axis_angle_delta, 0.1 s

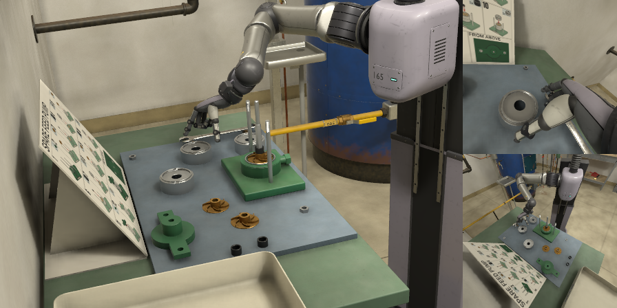R 434 -328 63, 44 15 -88, 31 -95 0, 61, tips 13 -11 103, 13 89 104, 6 36 63, -8 33 55. Base. Camera 1228 890 658, -53 -74 -41, -79 61 -8

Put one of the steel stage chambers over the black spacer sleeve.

position: 0.3 0.1 -0.2; thumb: 0.0 0.0 0.0; index: 0.0 0.0 0.0; middle: 0.0 0.0 0.0; ring: 0.0 0.0 0.0
base: 0.0 0.0 0.0
